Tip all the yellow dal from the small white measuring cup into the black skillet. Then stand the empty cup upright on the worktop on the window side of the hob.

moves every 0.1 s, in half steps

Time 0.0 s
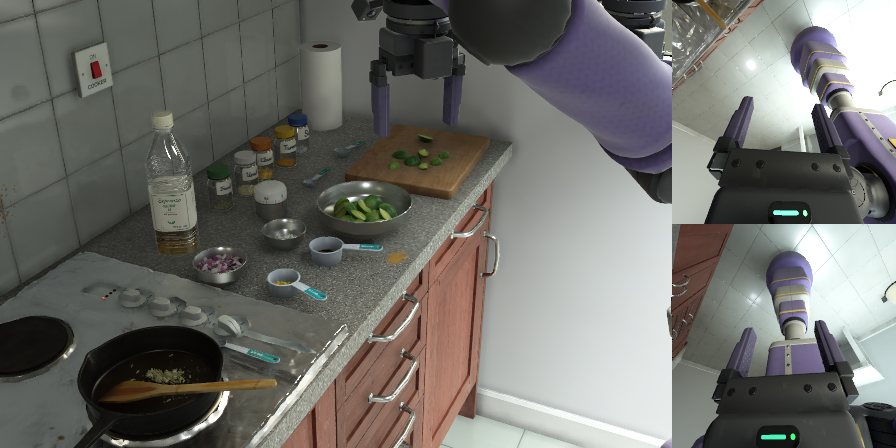C528 R582585482500600500593500538068e637539495 L518576443500600500593500538068e529532388

R504500498 L504498498
L502500500
L494502503504498502500
R502498500 L479508510509498505500e484518504
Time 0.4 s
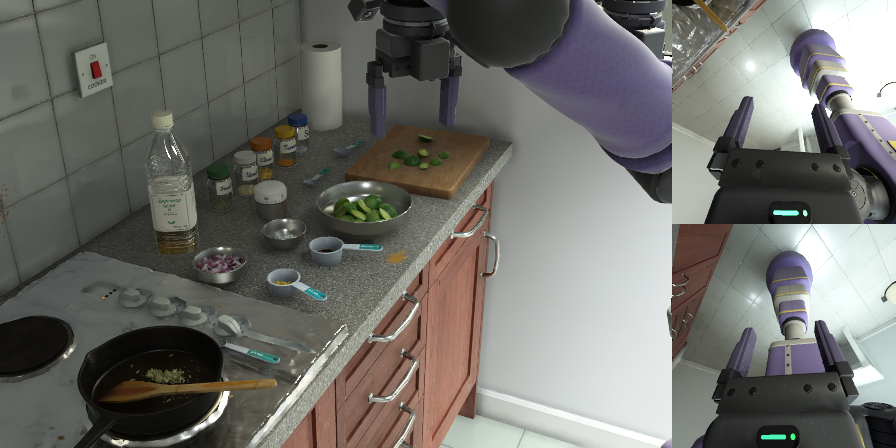C528 R583585482500600500593500538068e637539495 L516576444499600502592500538068e528532388

L463514516513496509500e474532505
L450520523517492510500e468544505
L439526531521490512500e465552510
L430536538524486514500e463564512
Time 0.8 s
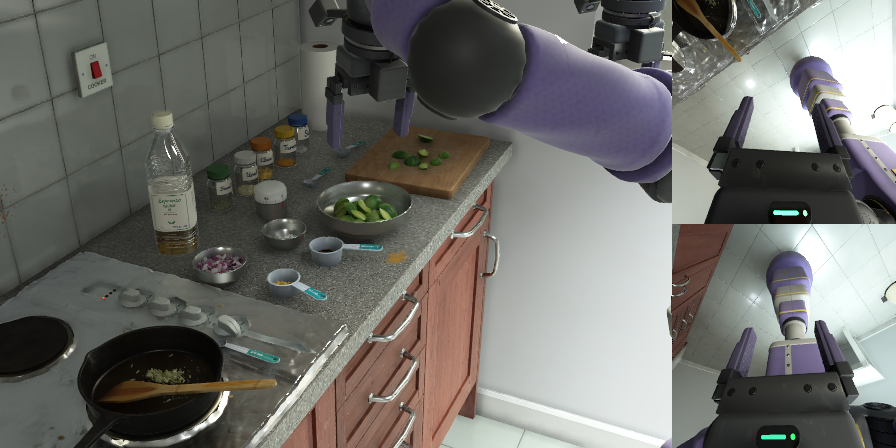C528 R582585482500600500593500538068e637539495 L503582451491598516590501544068e522542389

L422546540526482515500e462578520
L418556545526480515500e466588522
L421568549526480515500e471596529
L425580550524478516500e476606537
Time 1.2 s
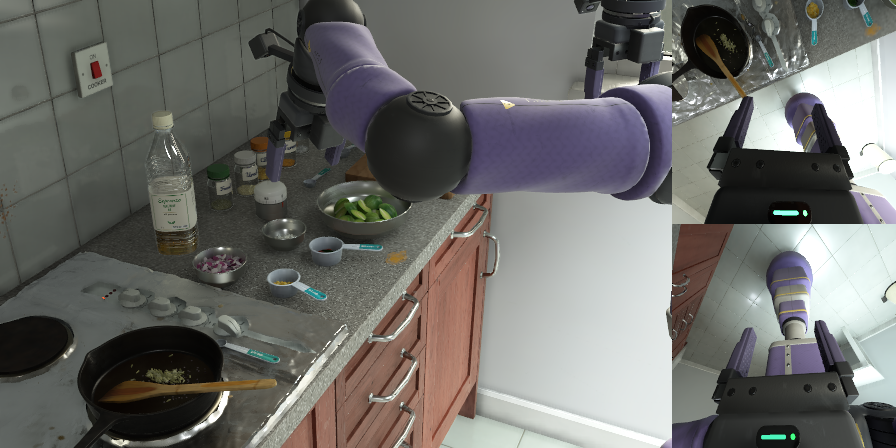C528 R582585482500600500593500538068e637539495 L485596462478592532582500557068e515560393

L435588549520476516500e488610543
L451596553516478516500e499610552
L468602556512480517500e512608559
L486602558508484517500e523600562
